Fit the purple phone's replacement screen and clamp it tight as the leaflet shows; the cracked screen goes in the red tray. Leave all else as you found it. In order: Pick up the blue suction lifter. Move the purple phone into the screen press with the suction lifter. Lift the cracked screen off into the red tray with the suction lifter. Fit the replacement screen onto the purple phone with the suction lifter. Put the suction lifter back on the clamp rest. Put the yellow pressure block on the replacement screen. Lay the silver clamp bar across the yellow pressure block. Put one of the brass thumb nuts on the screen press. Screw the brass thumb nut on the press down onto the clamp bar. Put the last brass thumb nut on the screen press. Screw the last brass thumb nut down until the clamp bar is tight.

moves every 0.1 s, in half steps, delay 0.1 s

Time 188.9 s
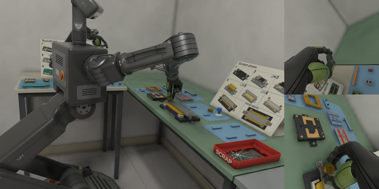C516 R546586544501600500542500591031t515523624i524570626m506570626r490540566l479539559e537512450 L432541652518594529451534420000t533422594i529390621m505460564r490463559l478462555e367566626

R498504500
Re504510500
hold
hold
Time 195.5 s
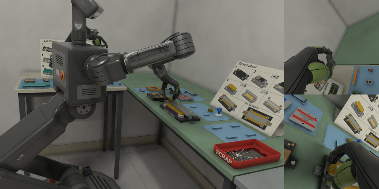C516 R545586546501600501599499514033t515523624i524571626m506571625r490541566l479539560e540512473 L432541652518594529451534420000t533422594i529390621m505460564r490463559l478462555e367566626

R503500478498502502500t500501500i500498500m500499500r500500501l501500500
R501498484t500506499i500497499m500497499r500500499l500500499
R500498494t500499500i500501500m500500501r500500501l500500501
hold
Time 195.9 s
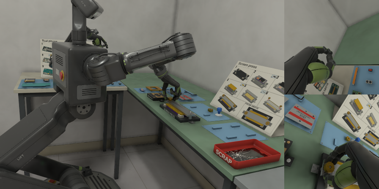C516 R546587543500600500599500513026t515527624i524568625m506569624r490540565l479539559e540512470 L432541652518594529450534420000t533422594i529390621m505460564r490463559l478462555e367566626

Rt500502501m500495501
Rt500508501m500495500
Rt500504500m500494499
Rt500499500m500494500
